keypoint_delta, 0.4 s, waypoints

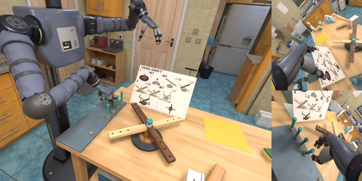R -132 512 741, 0 100 0, 99 0 12, 31, tips 15 24 124, 24 70 125, 6 69 125, -10 40 66, -22 39 59. L 92 169 906, 0 100 0, -92 0 40, 96, tips 15 12 123, 21 -106 124, 4 -106 125, -13 -107 122, -28 -104 102. Base. Camera 648, 4 50 87, 100 -8 0

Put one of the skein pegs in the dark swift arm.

R502508500496500500504500500t500500500i500500500m500500500r500500500l500501499 L500500500 B500500500
